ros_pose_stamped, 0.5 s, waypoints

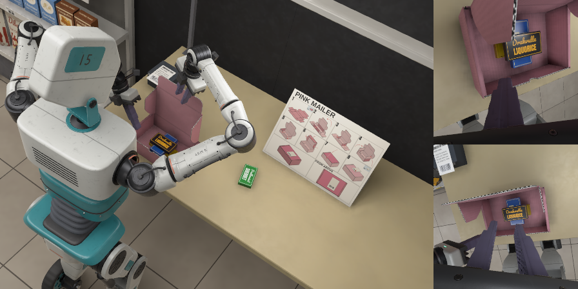R 449 -107 334, 11 26 -96, -42 -87 -28, 30. L 386 47 123, -4 -45 -89, -8 -89 45, 0. Base. Camera -643 -747 1635, 58 25 -77, 52 -85 11
right_pose: {position: {x: 0.4495, y: -0.1072, z: 0.3343}, orientation: {x: -0.965, y: 0.219, z: -0.024, w: 0.139}}
right_gripper: {position: 0.0300}
left_pose: {position: {x: 0.3861, y: 0.0473, z: 0.1229}, orientation: {x: 0.972, y: -0.045, z: -0.010, w: 0.230}}
left_gripper: {position: 0.0000}
base: {forward: 0.0000, left: 0.0000, turn_left: 0.000}

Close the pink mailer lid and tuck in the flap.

right_pose: {position: {x: 0.5175, y: -0.0256, z: 0.3354}, orientation: {x: -0.949, y: 0.286, z: -0.026, w: 0.129}}
left_pose: {position: {x: 0.4077, y: 0.0809, z: 0.1070}, orientation: {x: 0.969, y: -0.046, z: -0.009, w: 0.241}}
base: {forward: 0.0001, left: 0.0001, turn_left: 0.000}
